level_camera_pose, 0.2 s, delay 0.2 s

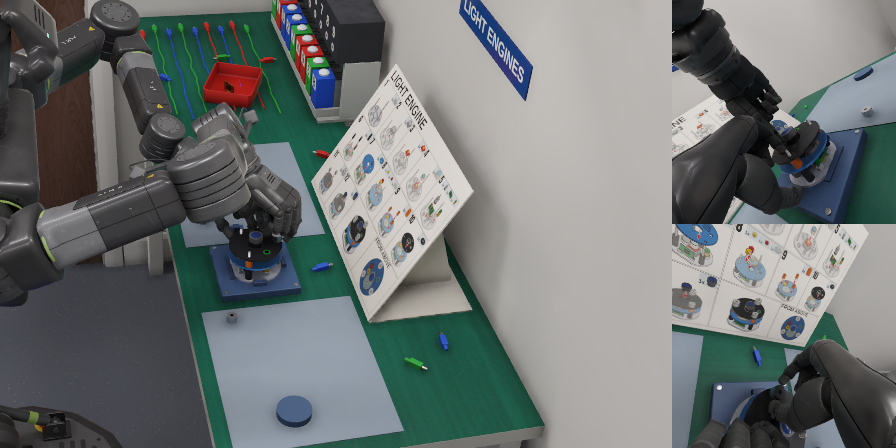R -15 1161 1489, 1 100 -3, 95 -2 -30, 11, tips 15 28 124, 15 66 126, 6 43 72, -10 40 64, -21 40 57. L -81 1185 1520, 45 84 -30, -70 54 46, 28, tips 15 -17 125, 15 -77 125, 6 -44 75, -10 -40 66, -21 -39 60. Base. Camera 1246, 5 60 79, 100 -8 0
R496790622501600497595498470011t500500500i500500500m500500500r500500500l500500500 L480796630545584470430554546028t500500500i500500500m500500500r500500500l500500500 B500500500

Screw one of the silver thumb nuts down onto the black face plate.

R496790622502600497595498469006t500505500i500493500m500500502r500500502l500500502 L480797630544585471429553547026i501504500
